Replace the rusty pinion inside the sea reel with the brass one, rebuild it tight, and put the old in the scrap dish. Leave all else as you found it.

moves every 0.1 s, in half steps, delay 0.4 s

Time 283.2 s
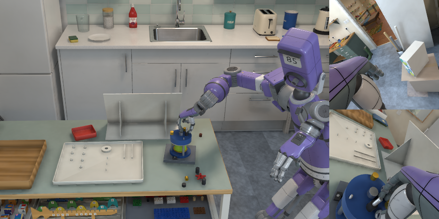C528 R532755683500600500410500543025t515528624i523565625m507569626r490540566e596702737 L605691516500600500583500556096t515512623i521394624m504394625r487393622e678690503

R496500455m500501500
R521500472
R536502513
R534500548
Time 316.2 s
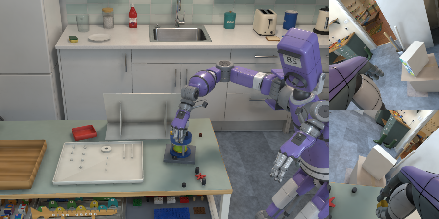C528 R525743646499600500456499410009t516534624i524557625m506558625r490543555e582689725 L605691516500600500583500556096t515512623i521394624m504394625r487393622e678690503

R504532515501480498500
R500518504
R501506503
hold
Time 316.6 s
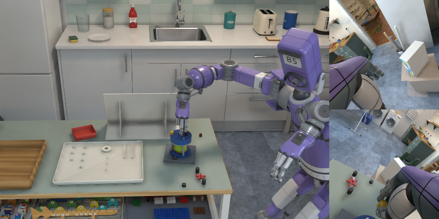C528 R529741665499600499491499400009t516534624i524557625m506558625r490543555e588692731 L605691516500600500583500556096t515512623i521394624m504394625r487393622e678690503

hold
R500508500
R500518500503500499500
R502524501
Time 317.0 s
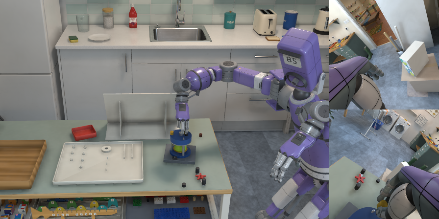C528 R529746667500600499500499400009t516534624i524557625m506558625r490543555e587692730 L605691516500600500583500556096t515512623i521394624m504394625r487393622e678690503

R503524499
R503518499
hold
hold
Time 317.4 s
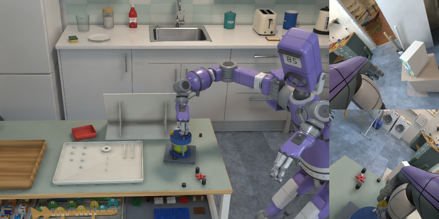C528 R529747667500600500500500400009t516534624i524557625m506558625r490543555e587693730 L605691516500600500583500556096t515512623i521394624m504394625r487393622e678690503

hold
hold
hold
R497502501
